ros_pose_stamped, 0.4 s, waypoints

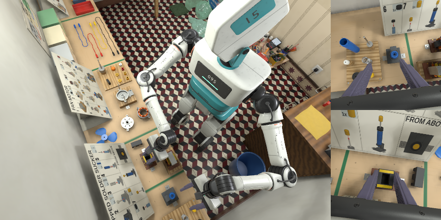R 571 26 873, 43 -11 -90, -25 -97 0, 42. L 553 308 971, 42 -10 -90, -24 -97 0, 76. Camera 647 179 1887, -31 -27 -91, -74 67 6
right_pose: {position: {x: 0.5708, y: 0.0261, z: 0.8734}, orientation: {x: 0.966, y: -0.120, z: 0.227, w: 0.028}}
right_gripper: {position: 0.0421}
left_pose: {position: {x: 0.5527, y: 0.3082, z: 0.9705}, orientation: {x: 0.968, y: -0.117, z: 0.222, w: 0.027}}
left_gripper: {position: 0.0764}

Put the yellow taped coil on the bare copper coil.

right_pose: {position: {x: 0.5712, y: 0.0254, z: 0.8711}, orientation: {x: 0.966, y: -0.120, z: 0.228, w: 0.027}}
right_gripper: {position: 0.0316}
left_pose: {position: {x: 0.5527, y: 0.3084, z: 0.9704}, orientation: {x: 0.968, y: -0.117, z: 0.222, w: 0.027}}
